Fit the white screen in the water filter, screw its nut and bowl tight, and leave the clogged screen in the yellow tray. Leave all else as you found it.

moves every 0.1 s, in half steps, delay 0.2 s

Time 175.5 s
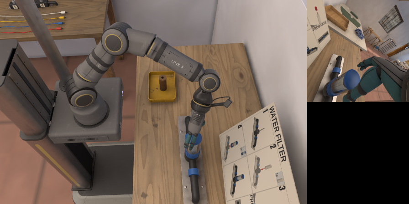C556 R525710356500600500452500412081t511493604i518586605m503585605e465643408

R411446496500466500500
R391466496500464500500
R389478496500464502500
R407486497500468502500
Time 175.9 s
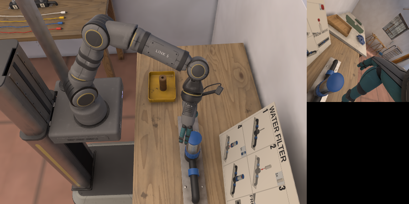C556 R517697355500600500467500406081t512493604i518586605m503586605e450633405

R430490496500474502500
R461494498500484502500
R482498500500492502500
hold
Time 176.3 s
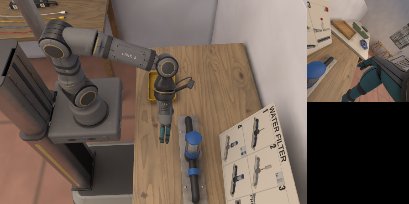C556 R501694355501600500484500401081t512493604i518586605m503586605e426626389

hold
R502500498500500500500
hold
hold
hold
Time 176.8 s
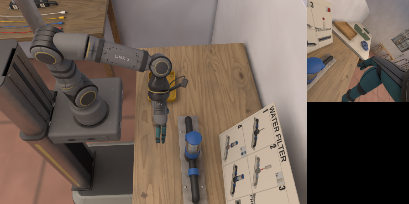C556 R498694355500600500489500401081t512493604i518586605m503586605e422627386

hold
hold
hold
hold
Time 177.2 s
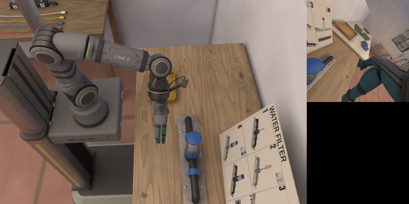C556 R498694355500600500489500401081t512493604i518586605m503586605e422627386

hold
hold
hold
hold
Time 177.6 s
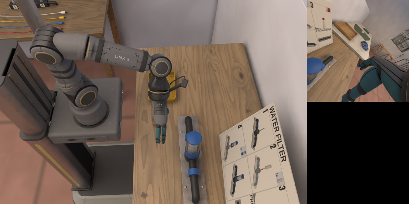C556 R498694355500600500489500401081t512493604i518586605m503586605e422627386

done
